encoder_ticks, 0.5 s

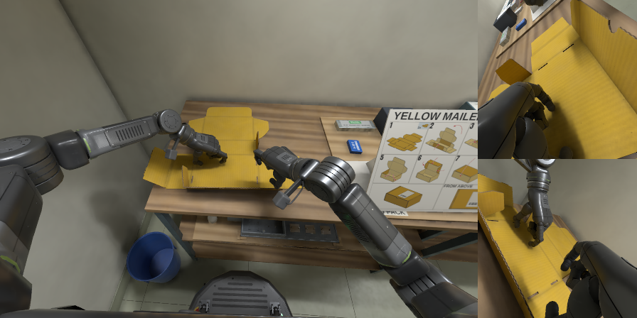R joints 19 29 -33 129 27 -69 15, 410 -64 914, 24 18 -95, 77 57 30, 31, tips 16 15 107, 16 78 108, 6 44 74, -10 40 66, -22 39 60. L joints 73 37 -93 76 111 -48 -58, 505 116 828, 2 -2 -100, -12 99 -2, 38, tips 16 -11 114, 15 -84 116, 6 -44 74, -10 -40 66, -22 -39 60. Torso joints 316. Base. Head 2 50. Camera 75 3 1401, 62 2 -79, 3 -100 0
2265,2381,1671,3511,2352,1268,2213,31,16,15,107,16,78,108,6,44,74,-10,40,66,-22,39,60,2880,2465,994,2917,3316,1506,1383,38,16,-11,114,15,-84,116,6,-44,74,-10,-40,66,-22,-39,60,316,0,0,2048,2067,2622

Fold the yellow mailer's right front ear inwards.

2191,2414,1685,3600,2313,1263,2246,31,16,15,106,16,78,107,6,43,75,-10,40,67,-21,39,60,2866,2455,983,2902,3309,1513,1384,42,21,-11,115,13,-93,118,6,-43,74,-10,-40,66,-21,-39,60,316,0,0,2048,2068,2622
